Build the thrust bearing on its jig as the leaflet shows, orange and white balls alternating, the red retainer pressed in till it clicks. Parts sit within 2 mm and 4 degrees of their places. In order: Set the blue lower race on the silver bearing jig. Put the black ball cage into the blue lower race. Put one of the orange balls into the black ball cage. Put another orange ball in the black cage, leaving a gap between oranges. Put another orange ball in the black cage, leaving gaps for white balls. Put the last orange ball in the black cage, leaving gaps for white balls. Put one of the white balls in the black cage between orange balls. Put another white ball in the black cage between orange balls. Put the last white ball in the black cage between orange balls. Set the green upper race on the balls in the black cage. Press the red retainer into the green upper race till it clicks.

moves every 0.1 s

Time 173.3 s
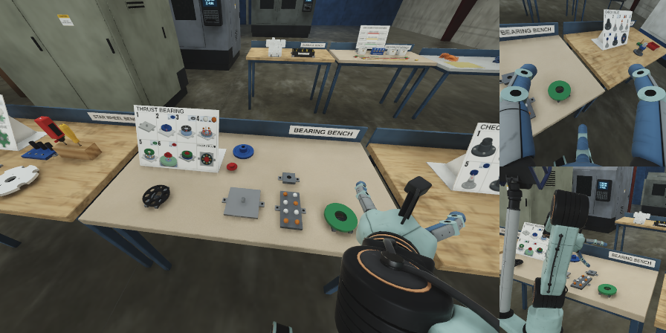C545 R568579288567546559554524419142t500418647i571541647m429541647e572516186

hold
B501501500
B502504500
B504509500
B507513500
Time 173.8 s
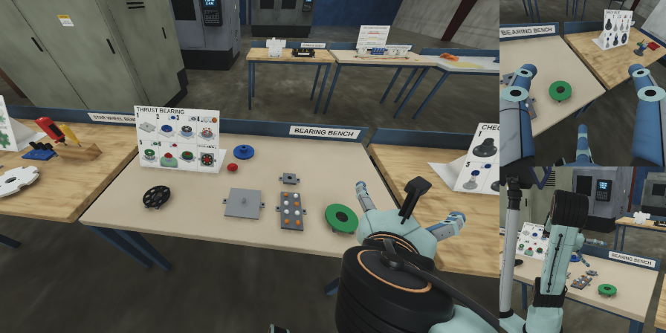C545 R568579288566546559554525419142t500418647i571541647m429541647e572517186

B509517500
B511521500
B513525500
B514528500
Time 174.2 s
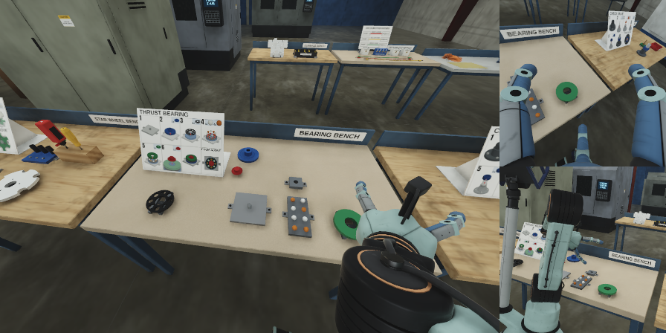C545 R568579288566546559554525420142t500418647i571541647m429541647e572517186

B515530500
B517533500
B518535501
B519536501
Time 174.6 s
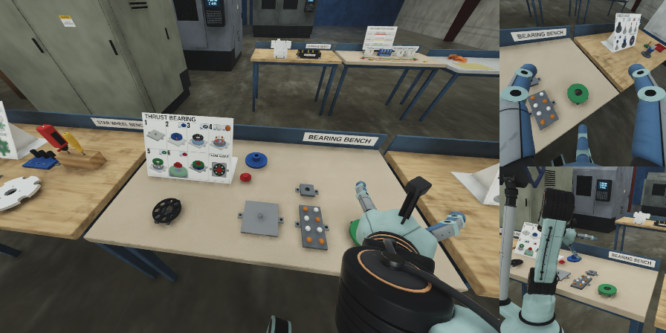C545 R568579288566546559554525419142t500418647i571541647m429541647e572516186

B519537500
B520538500
B519538500
B519538500
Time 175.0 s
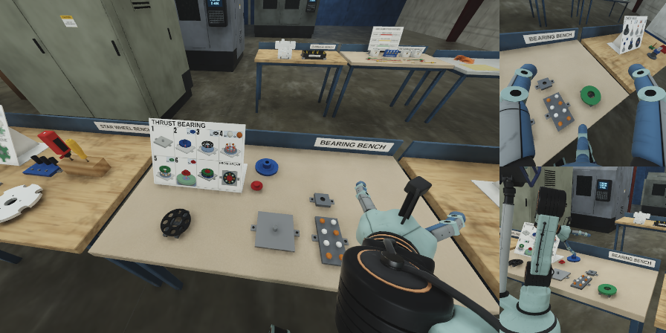C545 R568579288567546559554525419142t500418647i571541647m429541647e572516186

B519537500
B518535500
B517533500
B516530500
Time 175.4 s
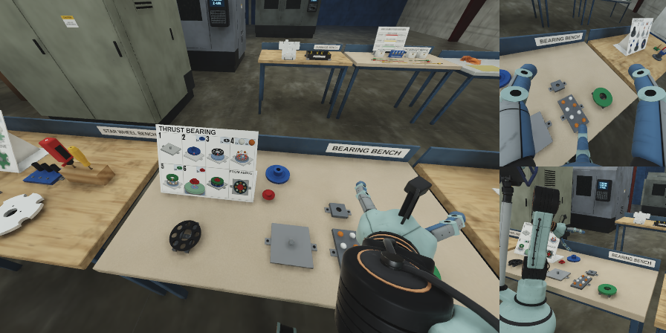C545 R568579288567546559554524419142t500418647i571541647m429541647e572516186

B515528500
B513525500
B511522501
B509518501
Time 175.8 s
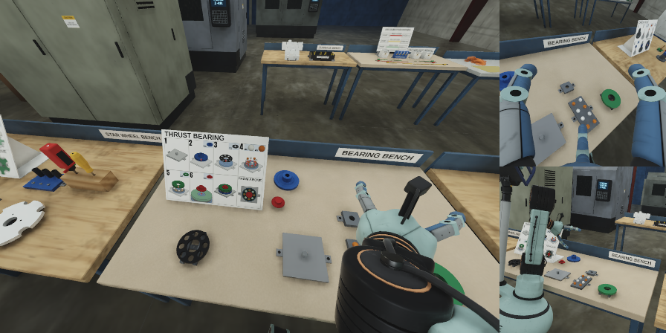C545 R568579288567546559554524419142t500418647i571541647m429541647e572516186

B507514500
B505509500
B503506500
hold
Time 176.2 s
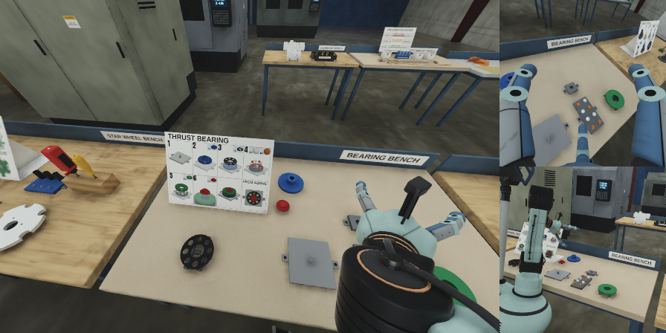C545 R568579288567546559554524419142t500418647i571541647m429541647e572516186

hold
hold
hold
hold
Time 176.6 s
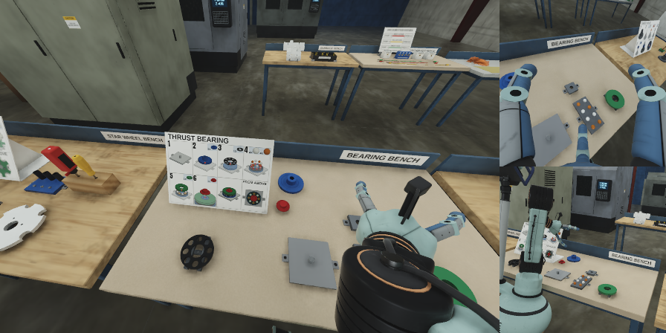C545 R568579288567546559554525419142t500418647i571541647m429541647e572516186

R497504504501503505500t500503500i497498500m503498500
R494509508502507510500t500503501i496498502m504498502
R490513514503512516500t500512504i485491505m515491505
R488517518504516522500t500503501i496498501m504498501
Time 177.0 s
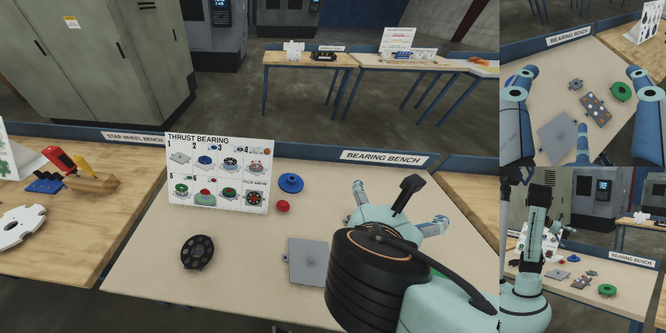C545 R565583291565554553541534415138t500422648i566538648m434538648e567514191

R487518522506519525500t500512502i484491503m516491503
R486518523507521526500t500519502i474485502m526485502
R485518525507522525500t500499499i501501499m499501499
R486517527507521522500t500490496i514508495m486508495
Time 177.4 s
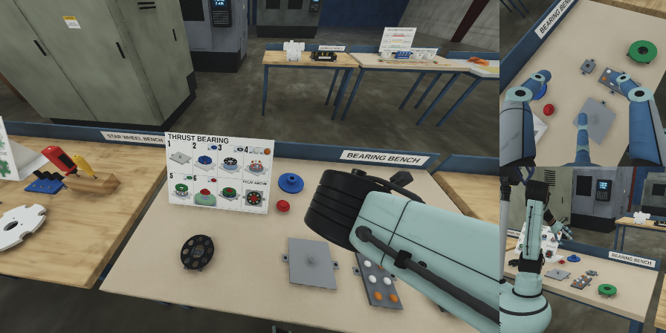C545 R559591301556573540498550413096t500438651i546527652m454527652e558511204

R487517530507522522500t500485496
R488516531508524523500i512507496m488507496
R490516533509525522500
R491515535508525520500
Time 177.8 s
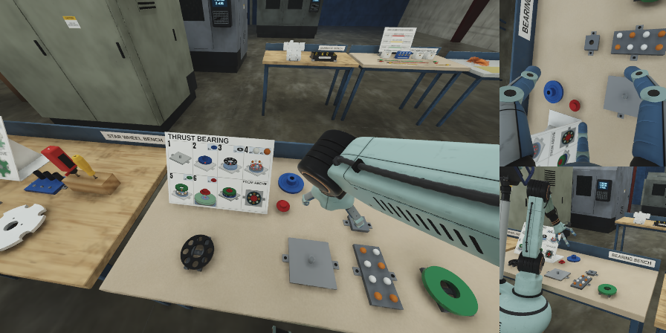C545 R553599315542585532451551429137t500424647i566538647m434538647e551511219

R493515537508524519500
R494515539508524518500
R496516541508525518500
R498517543507526517500
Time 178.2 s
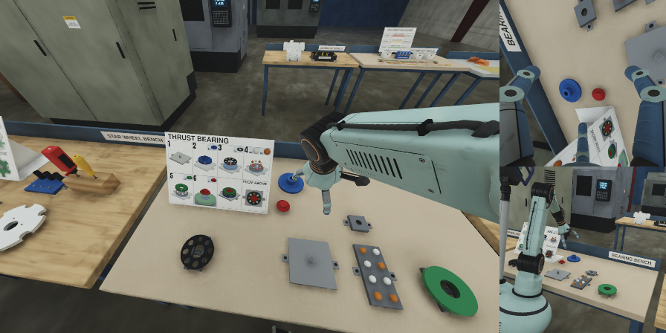C545 R550606331528592528417538459138t500423647i566538647m434538647e548514236

R501518545506526516500
R502519547506526516500
R503521549505527516500
R504524549504528515500
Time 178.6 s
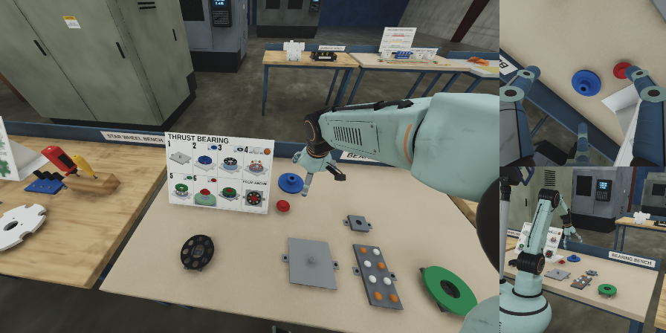C545 R550614352516595526401517500138t500423647i566538647m434538647e547523255

R504530550501528515500
R502536549498527514500
R498539542495522511500
R493541534492518509500
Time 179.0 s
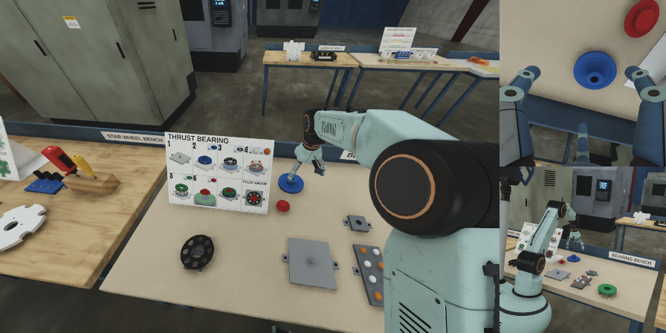C545 R550629372506598518408498538138t500423647i566538647m434538647e548542278

R489538522490511507500
R486532511490506504500
R487522504491503502500
R490515500493501501500
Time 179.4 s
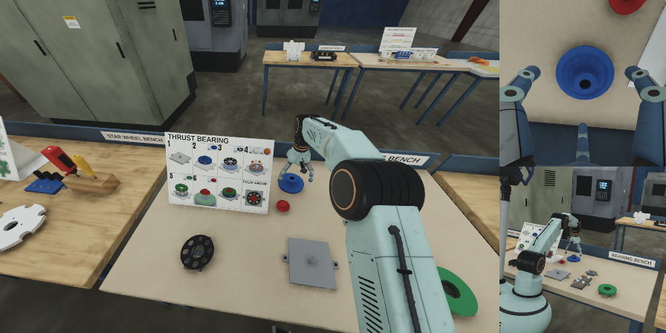C545 R545643378500600503413499550138t500423647i566538647m434538647e547562291

R495508500
hold
hold
R501506498
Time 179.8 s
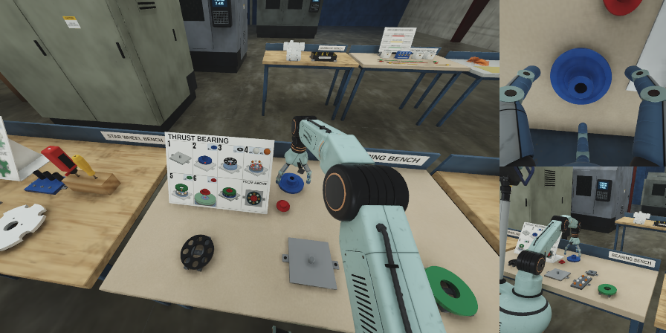C545 R544645378500600500413500550138t500423647i566538647m434538647e546565293

R501513497
R501518497
R500521498
R500518500
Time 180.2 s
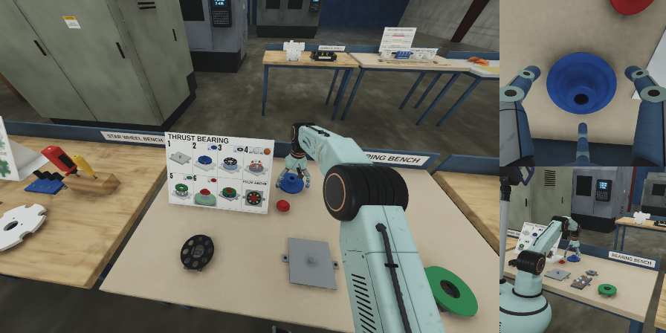C545 R544652377500600500413500550138t500423647i566538647m434538647e546566294

R500513500
R500506500
hold
hold
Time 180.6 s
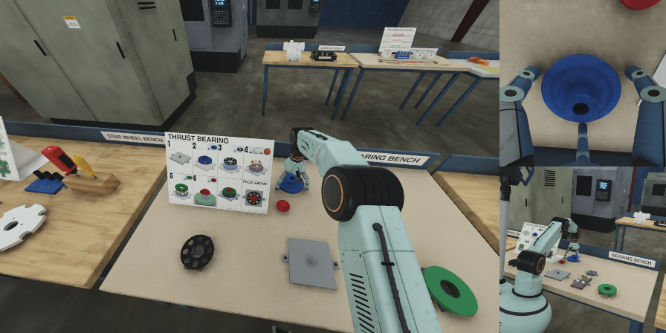C545 R544656377500600500413500550138t500423647i566538647m434538647e546568294

Rt500507500i495497500m505497500
Rt500513500i490494500m510494500
Ri490494500m510494500
Rt500508500i492495500m508495500
Rt500493500i496498500m504498500
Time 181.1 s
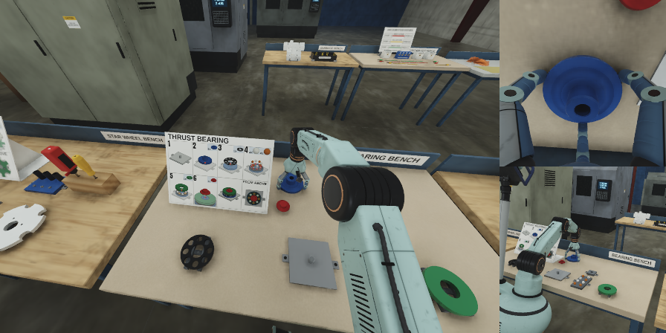C545 R544656377500600500413500550116t500434647i557533647m443533647e546567294

Rt500496501i497498501
Rt500502501i491494501m509495501
Rt500511502i484491501m516491501
Rt500511502i483491501m517491501
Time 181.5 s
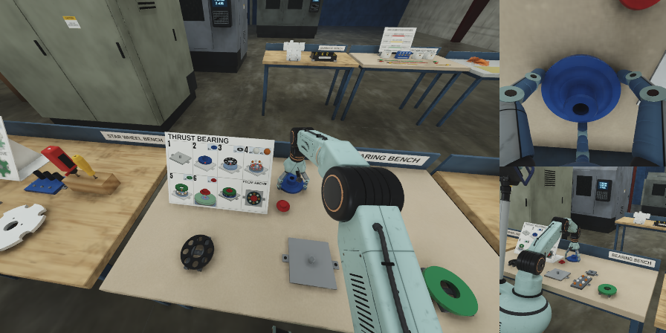C545 R544656377500600500413500550114t500432648i555531647m445531647e546567294

Rt500514500i480490499m519489499
R501499500
R501492500
R500482498i482489500m519491500
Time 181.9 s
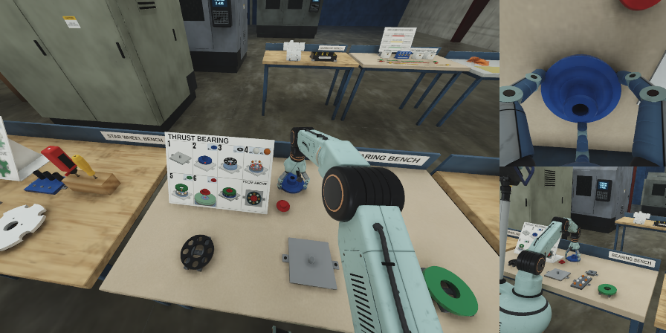C545 R544655377500600500413500550112t500433647i554531647m446530647e546567294

R500471491500497500500
R500465481500495500500t500512501i483490500m518491500
R500470467500492500500i484491500m516491500
R501480455500490500500t500511501m516492500
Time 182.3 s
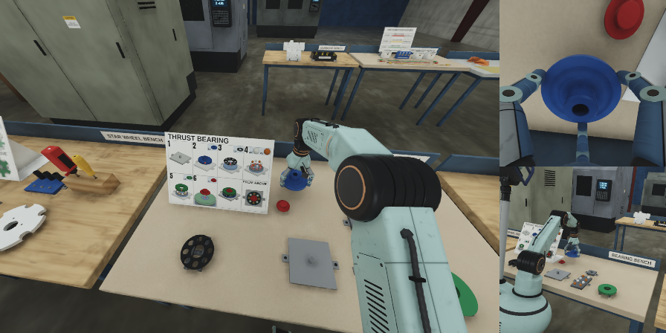C545 R544642369500600500410500543112t500433647i554531647m446530647e547553286

R501489449499488500500i485492500m515492500
R501495448499487500500t500510501m515493500
R501499449499487500500i486492500m514493500
R502500448499487500500
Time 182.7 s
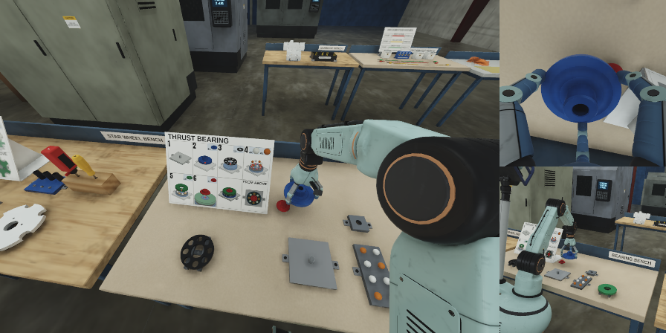C545 R545640347500600501403500526112t500433647i554531647m446531647e548535271

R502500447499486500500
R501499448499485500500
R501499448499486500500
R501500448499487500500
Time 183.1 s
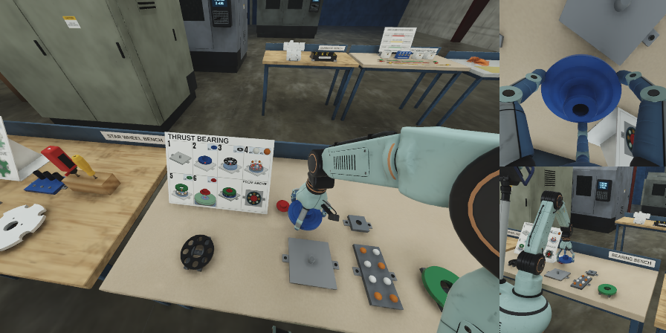C545 R545640324500600501400500504112t500433647i555531646m446531647e549523255

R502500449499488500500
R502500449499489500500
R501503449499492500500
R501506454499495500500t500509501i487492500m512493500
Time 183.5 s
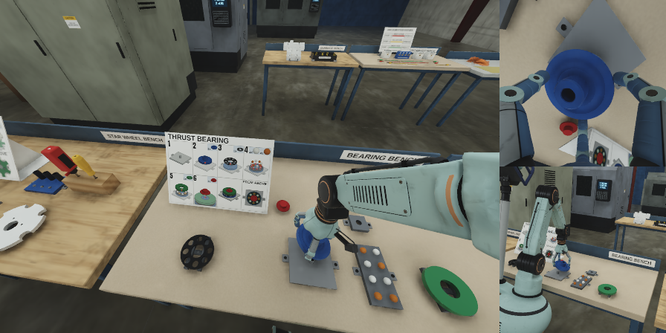C545 R546641301500600501401500488095t500440648i546526647m455526647e550516241

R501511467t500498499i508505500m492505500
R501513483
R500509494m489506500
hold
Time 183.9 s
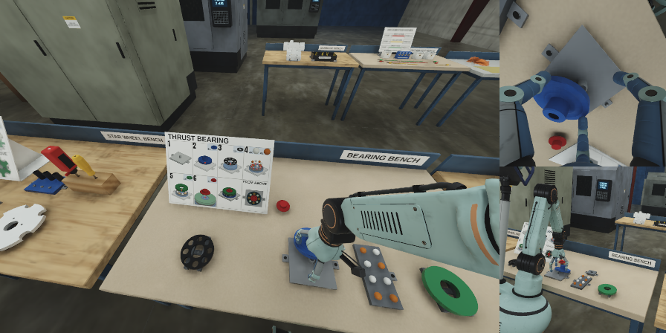C545 R546645292500600500401500486106t500438647i552530647m448530647e550515237

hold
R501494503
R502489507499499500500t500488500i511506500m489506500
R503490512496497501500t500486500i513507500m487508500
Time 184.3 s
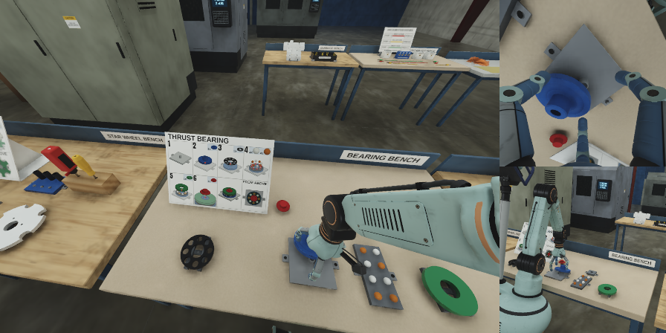C545 R547643293500600499401500486112t500436647i555532647m445532647e550515237

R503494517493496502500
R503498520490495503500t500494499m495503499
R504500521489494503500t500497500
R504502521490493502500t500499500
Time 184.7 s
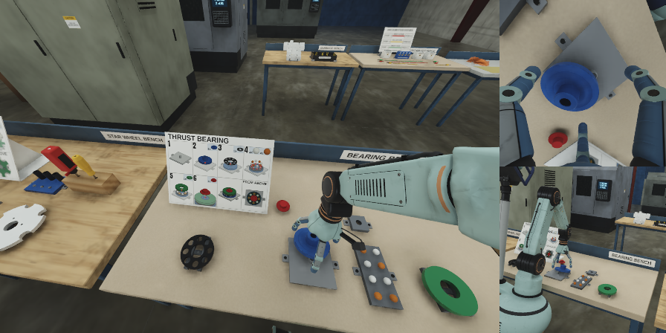C545 R548641301497599486402494479137t500423646i566538647m434538647e551519247

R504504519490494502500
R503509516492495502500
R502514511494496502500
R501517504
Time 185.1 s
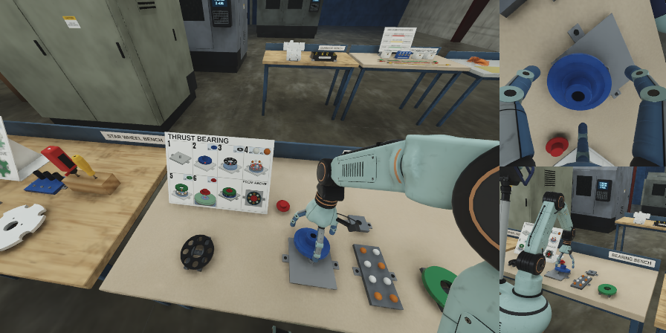C545 R549645307495596473405488472138t500423646i567538647m434538646e551526260

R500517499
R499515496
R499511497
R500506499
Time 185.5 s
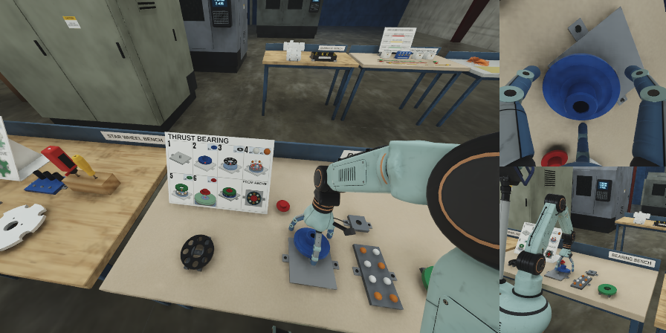C545 R549651306495596472405487472138t500423646i567538647m434538646e552529264

R500502499
hold
hold
Rt500507500i495498500m506497500
